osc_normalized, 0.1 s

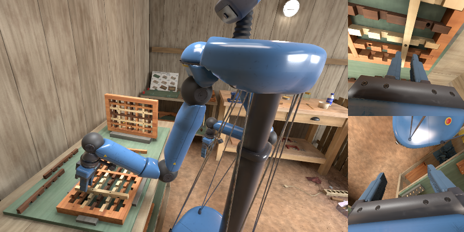R 185 -200 800, 0 0 -100, 0 100 0, 94. L 380 524 906, 22 14 -97, -50 87 1, 24. Base. Camera -228 745 1472, 56 -73 -38, -78 -62 6

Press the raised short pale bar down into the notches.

[0.000, 0.000, 0.000, 0.000, 0.000, 0.000, -1.00, -0.077, -0.024, 0.000, 0.000, 0.000, 0.000, 0.49, 0.000, 0.000, 0.000]
